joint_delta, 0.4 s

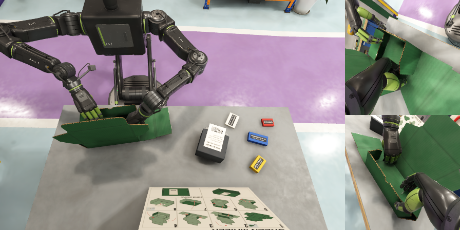R joints 119 41 -117 116 72 -42 53, 487 -76 871, 10 7 -99, 82 56 13, 42, tips 16 18 125, 21 75 126, 4 74 125, -12 78 122, -27 77 109. L joints 86 37 -80 83 101 -66 -63, 556 113 820, 34 7 -94, 16 98 13, 0, tips 15 -43 124, 20 -56 125, 4 -52 125, -12 -50 122, -27 -52 109. Torso joints 250. Base. Camera 922 244 1657, -46 3 -89, 5 100 2

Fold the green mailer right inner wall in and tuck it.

R494506501499490510502501t499501500i500500500m500502500r500499500l500500500 L494499494495495502497501t503474487i500514495m501508496r500500500l500499500 B500500500
